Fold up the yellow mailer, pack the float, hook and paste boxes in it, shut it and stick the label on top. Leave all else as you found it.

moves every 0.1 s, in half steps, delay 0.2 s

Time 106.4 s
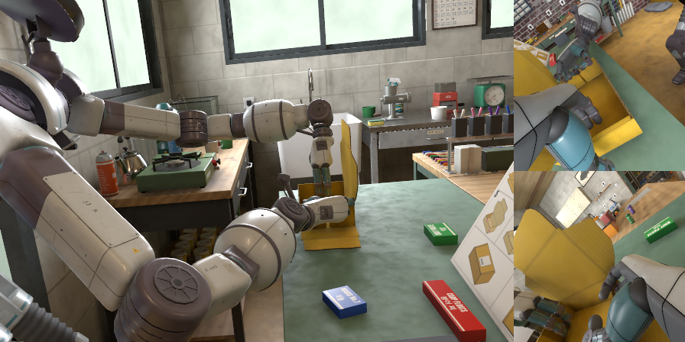C513 R541600549506527596600505493018t529529633i529582634m509554591e459584398 L542605599500600509505491599067t522485653i529398655m506397654e440550638

L506526501e500502500
hold
hold
hold
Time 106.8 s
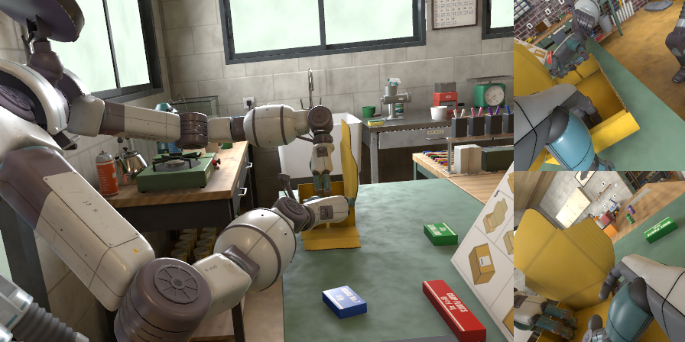C513 R541600549506527596600505493018t529529633i529582634m509554591e459584398 L542608599500600509505491599070t522487653i529397655m506396654e440551637

L506510501
L506516501
L506522501i501500500
L506528501
L506532501
L507534503
L507536503i500498501
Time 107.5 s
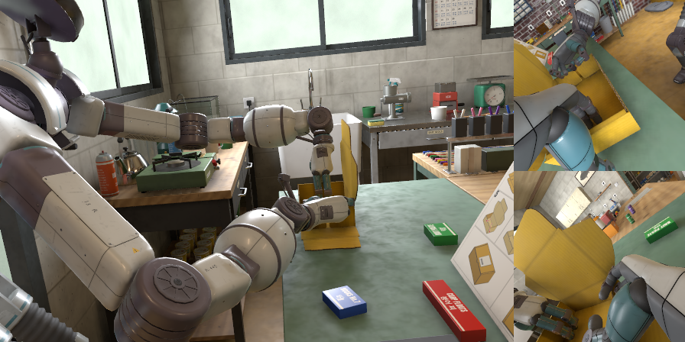C513 R541600549505527596600505493018t529530633i529582634m509554592e459584398 L542609599500600507505493600069t521487653i530398654m506397654e440552637

Li500497501
Li500496501
hold
L505536503i500495501
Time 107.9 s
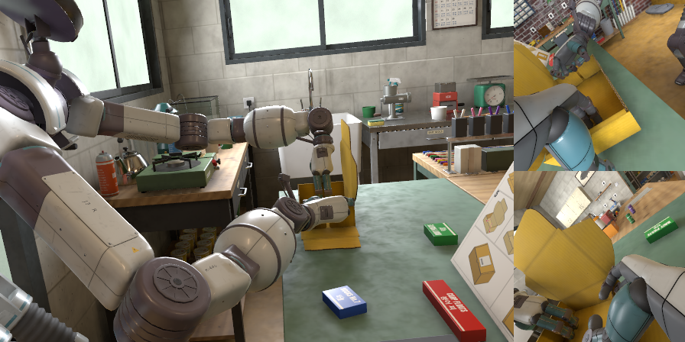C513 R541600549505527596600505493018t530530633i529582634m509554592e459584398 L542609599500600505506495600069t521487653i530399654m506398654e441552636

Lm500498501
Li500494501
R512530496i498506501 L507538503
R512508496t495498500i498507501m500500501 Li500493501
R508480487t495496500i498508501
R501454469503500506500m500500501e506458463 Li500492500m499498500
